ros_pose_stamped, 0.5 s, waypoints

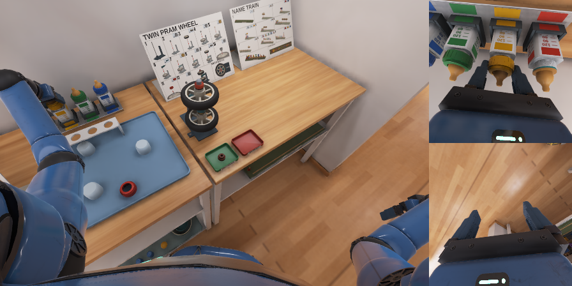R 366 -642 711, 0 0 -100, 0 100 0, 94. L 599 727 905, 48 30 -82, -54 84 -1, 53. Base. Head 7 55. Camera 101 9 1448, 57 7 -82, 12 -99 0
right_pose: {position: {x: 0.3663, y: -0.6421, z: 0.7106}, orientation: {x: 0.000, y: 1.000, z: 0.000, w: 0.000}}
right_gripper: {position: 0.0940}
left_pose: {position: {x: 0.5987, y: 0.7267, z: 0.9048}, orientation: {x: -0.269, y: 0.916, z: 0.081, w: 0.287}}
left_gripper: {position: 0.0526}
base: {forward: 0.0000, left: 0.0000, turn_left: 0.000}
head: {pan: 0.124, tilt: 0.959}

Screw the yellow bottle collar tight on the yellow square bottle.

right_pose: {position: {x: 0.3666, y: -0.6421, z: 0.7104}, orientation: {x: 0.000, y: 1.000, z: 0.000, w: 0.000}}
left_pose: {position: {x: 0.5987, y: 0.7268, z: 0.9043}, orientation: {x: 0.028, y: 0.953, z: -0.013, w: 0.301}}
left_gripper: {position: 0.0636}
base: {forward: 0.0000, left: -0.0001, turn_left: 0.000}
